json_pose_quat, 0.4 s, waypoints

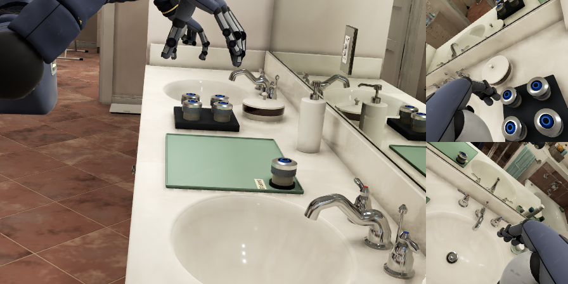R 391 -419 335, 0 0 -100, 98 -20 0, 96, tips 15 -12 123, 21 106 124, 4 106 125, -13 107 122, -28 104 102. L 498 362 206, 0 0 -100, -97 -22 0, 75, tips 15 -2 124, 24 -92 125, 6 -92 125, -10 -40 66, -21 -39 59. Base. Camera 202 -1426 497, 21 93 -29, 98 -19 8
{"right": {"position": [0.391, -0.419, 0.335], "rotation": [0.002, -0.774, -0.634, 0.001], "gripper": 0.096, "thumb": [0.015, -0.012, 0.123], "index": [0.021, 0.106, 0.124], "middle": [0.004, 0.106, 0.125], "ring": [-0.013, 0.107, 0.122], "little": [-0.028, 0.104, 0.102]}, "left": {"position": [0.498, 0.362, 0.206], "rotation": [0.000, 0.782, -0.623, -0.001], "gripper": 0.075, "thumb": [0.015, -0.002, 0.124], "index": [0.024, -0.092, 0.125], "middle": [0.006, -0.092, 0.125], "ring": [-0.010, -0.040, 0.066], "little": [-0.021, -0.039, 0.059]}, "base": [0.000, 0.000, 0.000]}

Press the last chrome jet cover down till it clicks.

{"done": true}
